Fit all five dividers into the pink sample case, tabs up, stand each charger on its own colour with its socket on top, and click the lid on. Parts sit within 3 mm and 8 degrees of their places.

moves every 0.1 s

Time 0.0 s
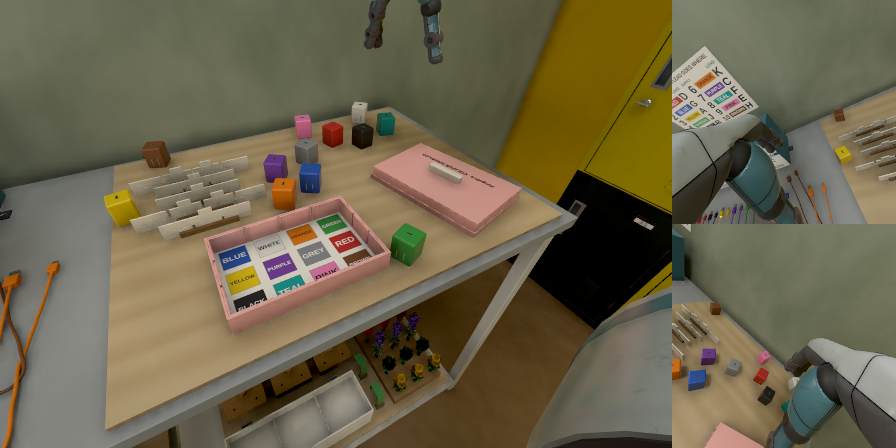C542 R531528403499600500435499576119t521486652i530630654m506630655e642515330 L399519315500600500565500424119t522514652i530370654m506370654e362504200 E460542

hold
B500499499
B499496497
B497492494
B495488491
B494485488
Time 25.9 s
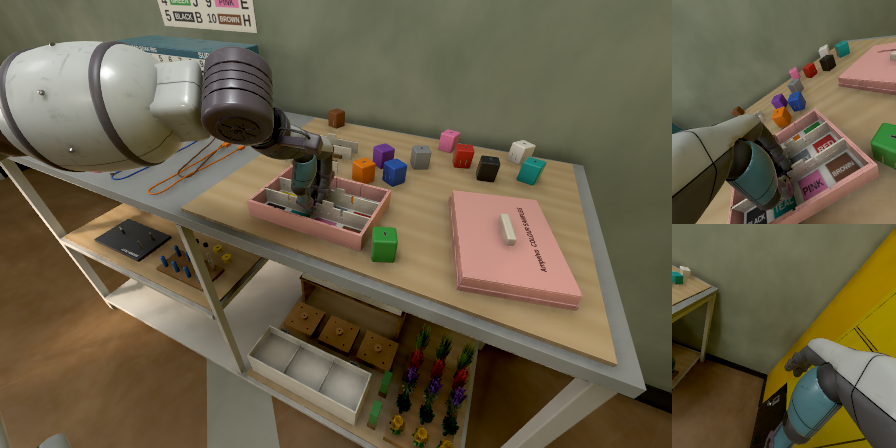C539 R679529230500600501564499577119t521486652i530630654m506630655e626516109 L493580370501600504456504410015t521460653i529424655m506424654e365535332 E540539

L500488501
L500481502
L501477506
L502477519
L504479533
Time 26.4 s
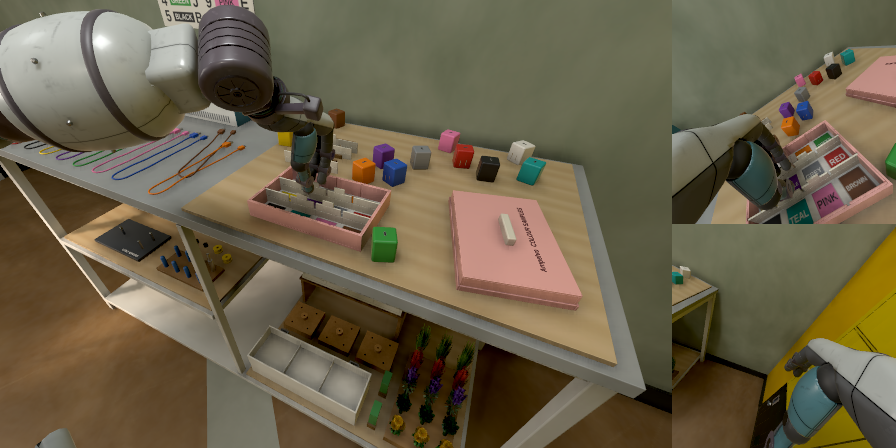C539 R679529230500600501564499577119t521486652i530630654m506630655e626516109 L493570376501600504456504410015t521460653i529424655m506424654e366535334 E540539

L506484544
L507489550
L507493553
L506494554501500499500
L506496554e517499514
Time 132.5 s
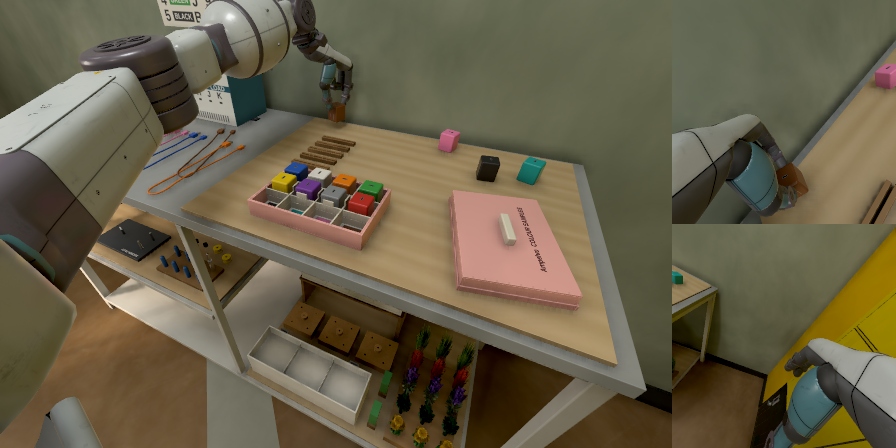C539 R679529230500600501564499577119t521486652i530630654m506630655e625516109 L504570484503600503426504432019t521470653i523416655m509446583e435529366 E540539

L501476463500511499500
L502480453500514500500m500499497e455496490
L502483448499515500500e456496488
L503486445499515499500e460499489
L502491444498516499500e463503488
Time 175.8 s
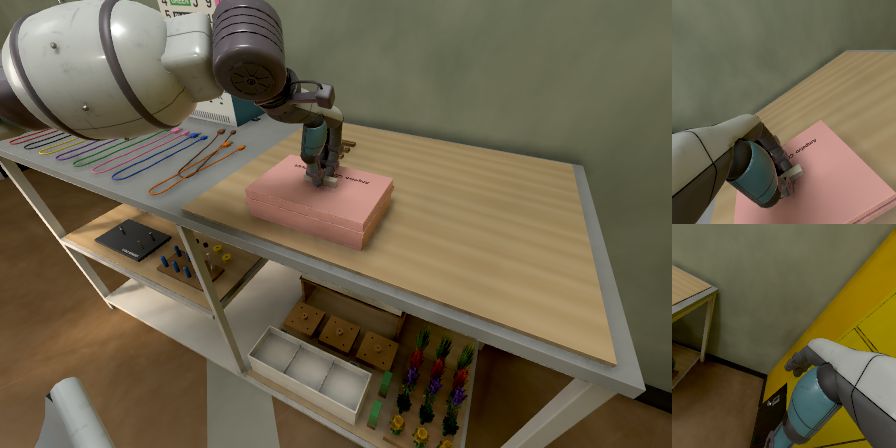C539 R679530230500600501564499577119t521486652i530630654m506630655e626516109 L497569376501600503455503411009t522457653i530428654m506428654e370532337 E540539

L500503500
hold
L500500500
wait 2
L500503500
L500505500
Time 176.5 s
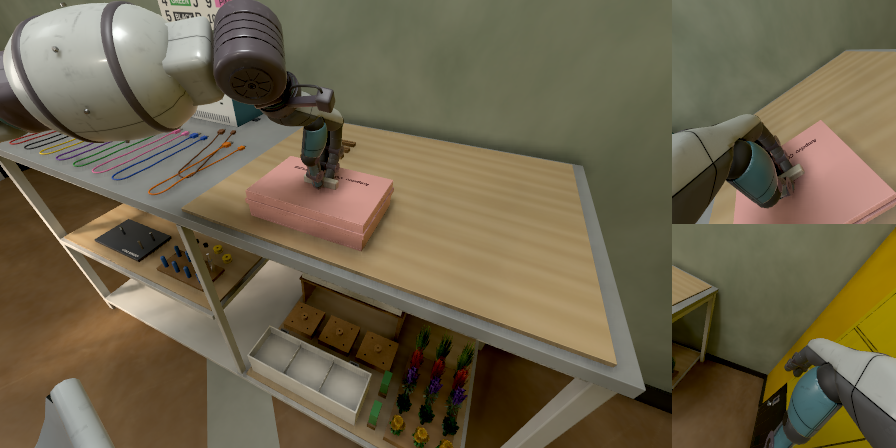C539 R679530230500600501564499577119t521486652i530630654m506630655e626516109 L497570376501600503455504411009t522457653i530428654m506428654e370532337 E540539

L500507500
L500509500
L500511500
L500513500
L500513500
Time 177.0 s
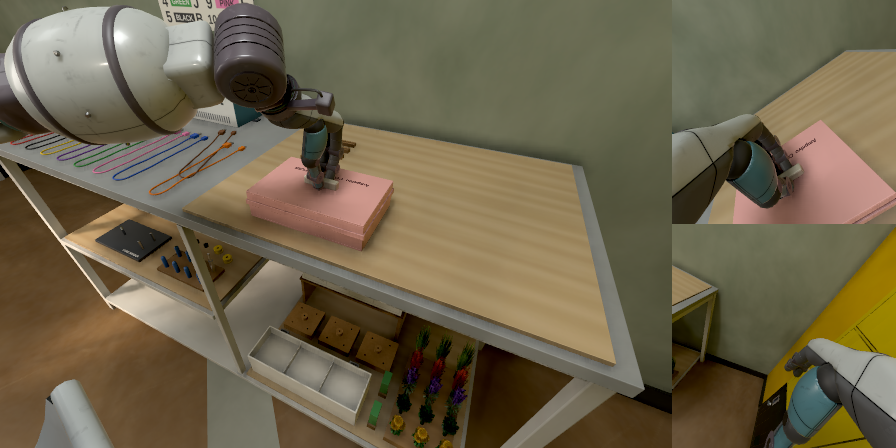C539 R679530230500600501564499577119t521486652i530630654m506630655e626516110 L497571376502600504455504411008t522457653i530428654m506428654e369533337 E540539

L500512501
L500508501
L500503501
L500501501
L500499500
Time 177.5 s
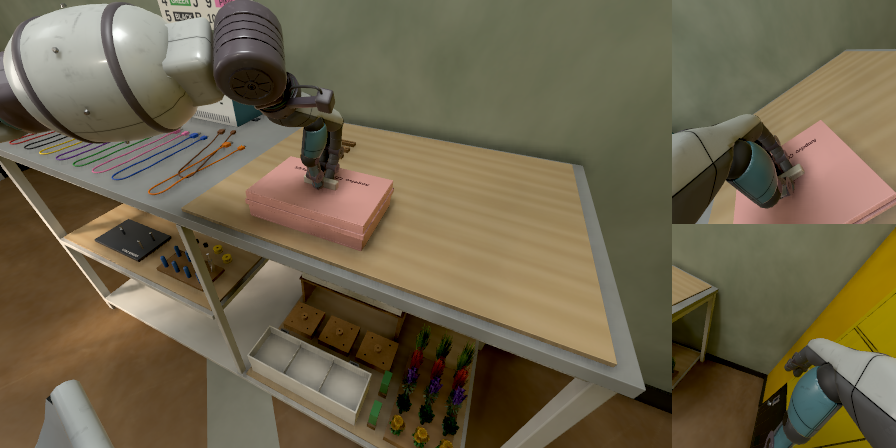C539 R679530230500600501564499577119t521486652i530630654m506630655e626516109 L497570376501600503455503411009t522457653i530428654m506428654e369533337 E540539

L500497500
L500496500
L500496500
L500495500
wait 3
L500497500
L500499500t501487496i499508497m500505498
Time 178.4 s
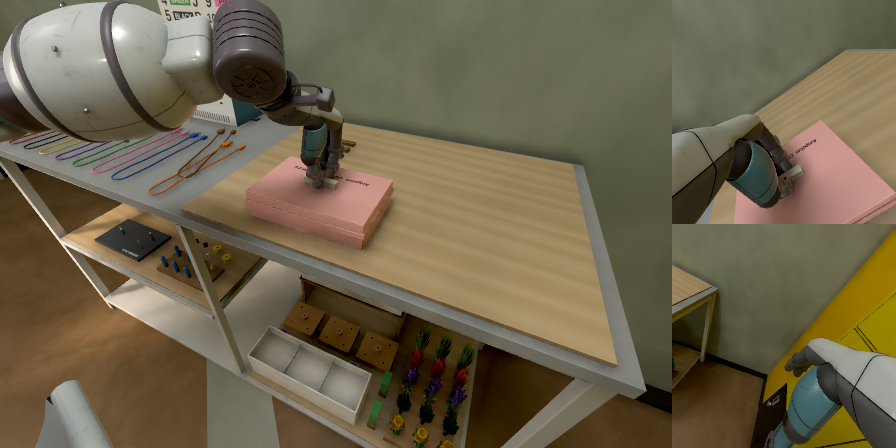C539 R679529230500600501564499577119t521486652i530630654m506630655e626516109 L497570376501600503455503411009t522457653i530428654m506428654e369532337 E540539

Lt500495499i500503500m500502500
L500500500t500501500i500499500m500499500
hold
Li500499499m500499499
Lt500500499i500499500m500499500
L500499499t500502500i500497500m500497500
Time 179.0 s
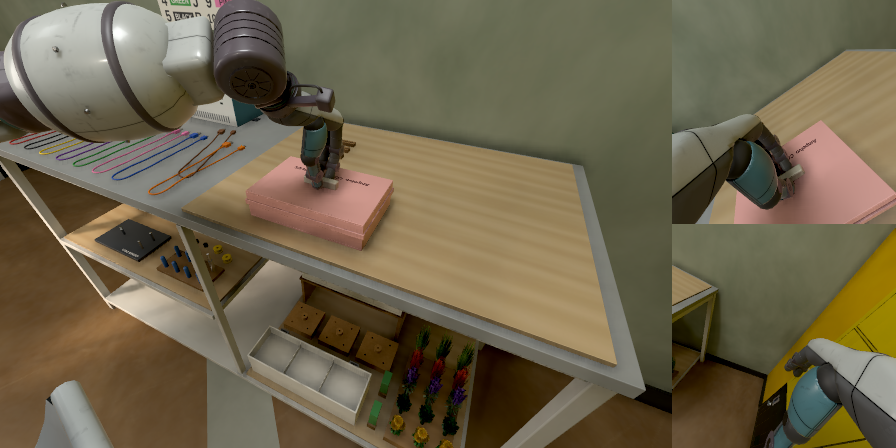C539 R679530230500600501564499577119t521486652i530630654m506630655e626516109 L497570376501600503455503411013t522460653i530426654m506426654e370532337 E540539

L500494499t500507500i500493500m500492500
L500487500t500510500i500490500m500489500
L500477500t500510500i500489500m500489500
L498468498t499500500i500499500m500499500
L493461491t500501500i500499500m500499500
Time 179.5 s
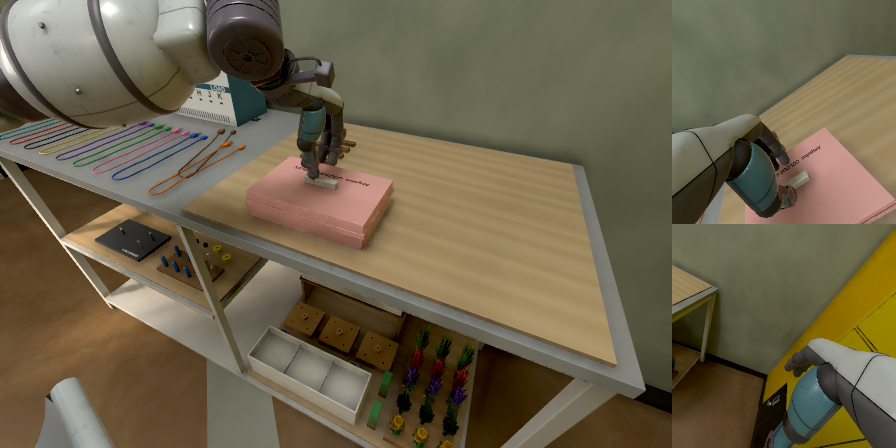C539 R679530230500600501564499577119t521486652i530630654m506630655e626516109 L497561376502600503455503411035t522470653i530415654m506414654e370531337 E540539

L487457484t500503500i500496500m500497500
L482460479t500508500i500491500m500492500
L480465477t500510500i500490500m500490500
L482472480t500511500i500490500m500489500
L486478484t500512500i500489500m500489500
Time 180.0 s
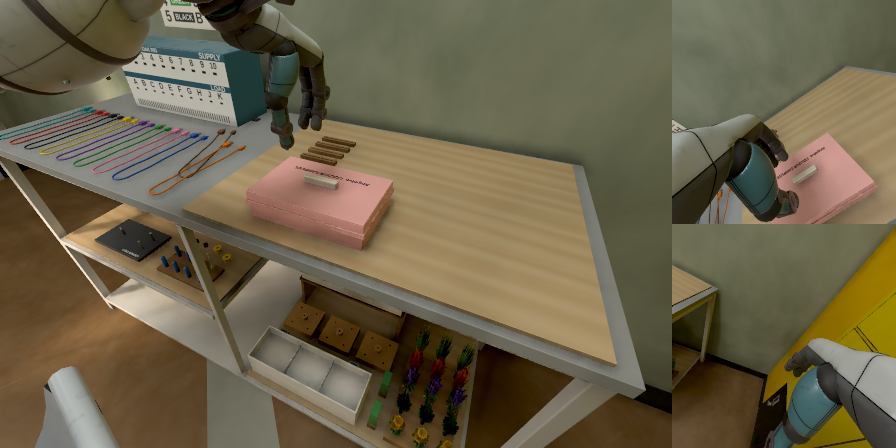C539 R679530230500600501564499577119t521486652i530630654m506630655e626516109 L489542366502600504455504411054t521479653i530404654m506404654e367530334 E540539

L490485489t500512500i500489500m500489500
L494490493t500509500i500491500m500491500
L497495497
hold
Lt500501500
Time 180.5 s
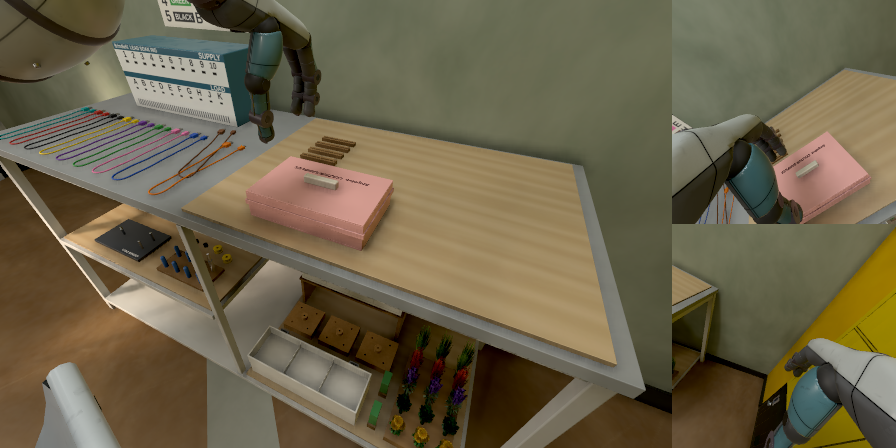C539 R679530230500600501564499577119t521486652i530630654m506630655e626516109 L485538363501600503455504411079t521491653i530392654m506392654e366529333 E540539

hold
hold
hold
hold
hold
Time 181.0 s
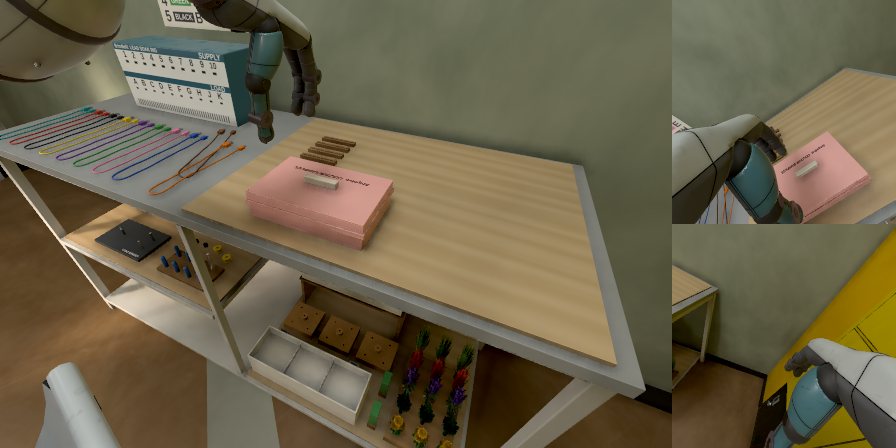C539 R679530230500600501564499577119t521486652i530630654m506630655e626516109 L486538363501600503455503411080t521492653i530392654m506392654e366529333 E540539

hold
hold
hold
hold
hold
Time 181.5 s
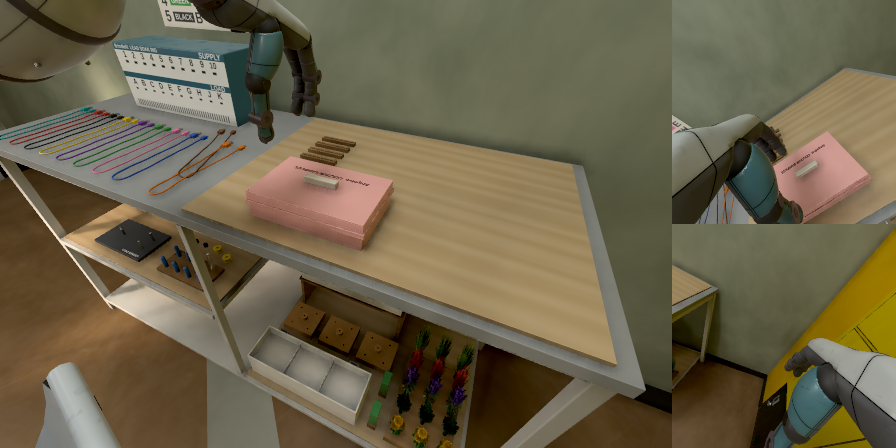C539 R679530230500600501564499577119t521486652i530630654m506630655e626516109 L486538363501600503455503411080t521492653i530392654m506392654e366529333 E540539

done
